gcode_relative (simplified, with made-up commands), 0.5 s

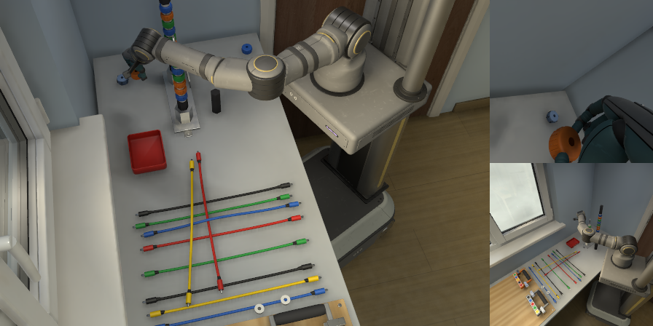R 476 -377 187, -7 0 -100, 2 -100 0, 17, tips 15 18 91, 14 58 92, 5 37 55. Base. Camera 915 683 1344, -35 -45 -82, -79 61 0

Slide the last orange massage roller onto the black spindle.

G91 G1 X-32.8 Y28.4 Z114.1 A-0.3 B0.0 C3.1 S2.3
M100 (thumb) -1.0 -0.3 -0.6
